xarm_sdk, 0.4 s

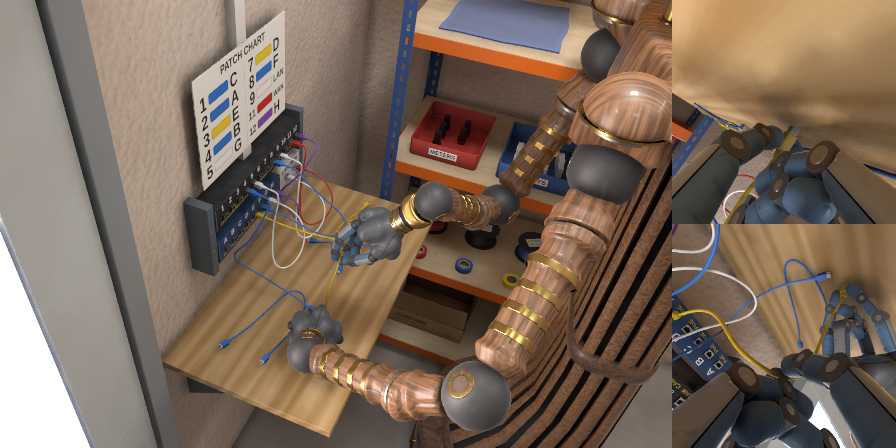R 554 230 235, 66 10 -75, -28 95 -12, 0, tips 0 21 147, 9 0 178, 0 -25 105, -9 0 178. L 583 267 28, 17 -79 -60, 3 61 -79, 0, tips 0 -21 148, 14 0 182, 0 24 105, -13 0 181. Base. Camera 266 1226 1254, 22 -72 -66, -94 -34 5
right.set_servo_cartesian([554.2, 230.2, 235.3, -171.1, 41.0, -157.9])
right.set_gripper_position(0)
right.move_thumb(0.0, 20.6, 147.2)
right.move_index(9.5, 0.3, 178.3)
right.move_middle(0.1, -24.7, 105.5)
right.move_ring(-9.0, 0.0, 178.5)
left.set_servo_cartesian([583.3, 266.6, 28.1, -126.9, 6.9, -173.3])
left.set_gripper_position(0)
left.move_thumb(0.0, -20.8, 147.8)
left.move_index(13.5, -0.3, 181.8)
left.move_middle(0.0, 24.1, 104.8)
left.move_ring(-12.6, 0.3, 181.3)
base.move(0.0, 0.0, 0.0)

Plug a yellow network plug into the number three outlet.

right.set_servo_cartesian([553.9, 229.0, 233.4, -171.1, 41.0, -157.9])
right.move_thumb(0.0, 26.3, 139.7)
right.move_index(7.1, 0.3, 177.5)
right.move_middle(0.1, -25.7, 111.4)
right.move_ring(-7.1, 0.0, 177.6)
left.set_servo_cartesian([583.3, 266.6, 28.0, -126.9, 6.9, -173.3])
left.move_thumb(0.0, -26.1, 142.0)
left.move_index(1.4, -0.4, 175.2)
left.move_middle(0.0, 25.3, 110.6)
left.move_ring(0.5, 1.0, 173.9)
base.move(0.1, 0.0, 0.0)
